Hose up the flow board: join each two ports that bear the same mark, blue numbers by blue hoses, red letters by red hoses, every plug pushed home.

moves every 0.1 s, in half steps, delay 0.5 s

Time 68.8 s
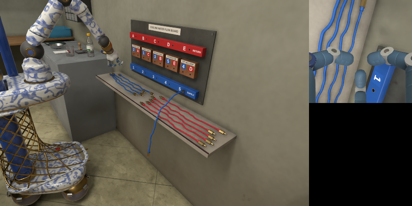C527 R429605611518579559578452540024t500480632i517510633m482510633e380495534

R472548556485474514500e510558566
R480544546487476514500e511560557
R484534535489482510500e510550543
R490522522493488508500
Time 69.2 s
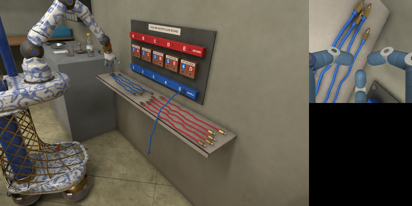C527 R419612625504584554572461557024t500480632i517510633m482510633e377499547

R495510509
hold
R500500500500500500500
hold
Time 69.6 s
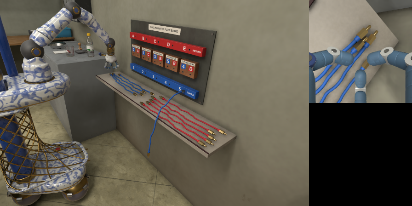C527 R412622636486589543563475574024t500480632i517510633m482510633e378512562

hold
R494508510498498499500
R487522522495496497500e483522529
R483532534493492496500e472534544
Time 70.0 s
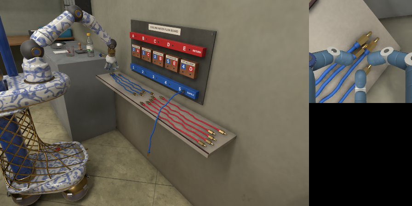C527 R411624638482590540561478576024t500480632i517510633m482510633e379516566

R479538539491492495500e469542549
R479540536491494495500e471544546
R484536528496494495500e479536532
R487528514499496497500
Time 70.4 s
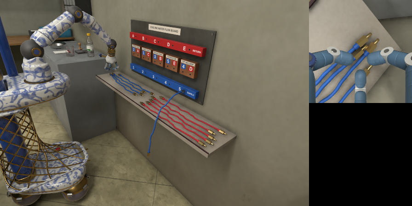C527 R410626639482590539560479577024t500480632i517510633m482510633e379517567

R491520499500498500500
R484510491502498501500
R479504488502496501500
R478502487502496501500m500499500
